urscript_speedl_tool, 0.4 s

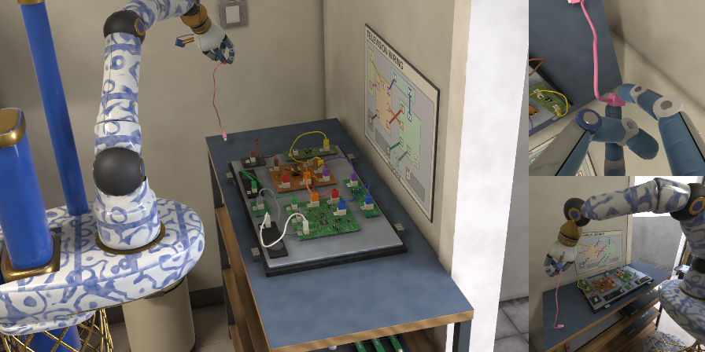R -167 754 2070, 32 84 45, 48 -55 68, 19, tips 0 28 103, 12 3 149, -12 3 149. Base. Camera 1053, -3 49 87, 100 6 0

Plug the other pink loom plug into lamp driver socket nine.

speedl(in_tool([0.006, 0.073, -0.099, 0.01, 0.08, -0.10]), a=5)
rq_move(247)
set_thumb([0.000, 0.000, 0.000])
set_index([0.000, 0.000, 0.000])
set_middle([0.000, 0.000, 0.000])
set_base([0.000, 0.000, 0.000])
